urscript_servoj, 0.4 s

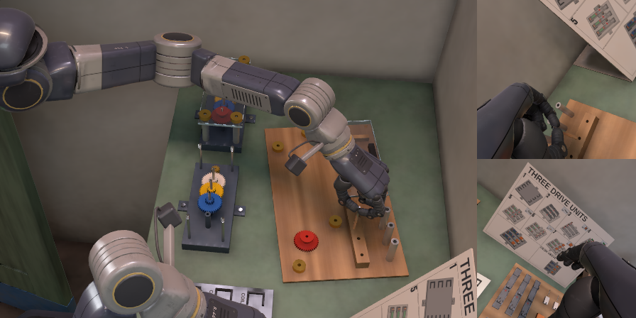R joints 43 84 -38 101 60 -115 34, 492 -241 305, 0 0 -100, 100 0 0, 96, tips 15 -12 123, 21 106 124, 4 106 125, -13 107 122, -28 104 102. L joints 28 75 -68 62 64 -60 2, 686 137 108, 7 -3 -100, -89 44 -8, 0, tips 18 -37 106, 19 -53 108, 7 -43 70, -10 -41 63, -22 -40 56. Torso joints 546. Base. Camera 523 -634 1166, -5 64 -77, 100 9 1
servoj([0.7446, 1.4582, -0.6591, 1.7596, 1.0398, -2.0156, 0.6015]) # right
rq_move(0) # right
set_thumb([0.015, -0.012, 0.123]) # right
set_index([0.021, 0.106, 0.124]) # right
set_middle([0.004, 0.106, 0.125]) # right
set_ring([-0.013, 0.107, 0.122]) # right
set_little([-0.028, 0.104, 0.102]) # right
servoj([0.4974, 1.3079, -1.1901, 1.0868, 1.1228, -1.0415, 0.0407]) # left
rq_move(255) # left
set_thumb([0.018, -0.037, 0.106]) # left
set_index([0.019, -0.053, 0.108]) # left
set_middle([0.007, -0.043, 0.070]) # left
set_ring([-0.010, -0.041, 0.063]) # left
set_little([-0.022, -0.040, 0.056]) # left
set_torso([0.546])
set_base([0.000, 0.000, 0.0000])

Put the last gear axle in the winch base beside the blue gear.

servoj([0.7445, 1.4583, -0.6592, 1.7588, 1.0396, -2.0152, 0.6009]) # right
servoj([0.7164, 1.2512, -1.2528, 1.5492, 1.0013, -1.1633, 0.3311]) # left
rq_move(254) # left
set_thumb([0.017, -0.038, 0.105]) # left
set_index([0.019, -0.051, 0.107]) # left
set_ring([-0.010, -0.040, 0.062]) # left
set_little([-0.021, -0.040, 0.057]) # left
set_base([0.000, 0.000, 0.0002])
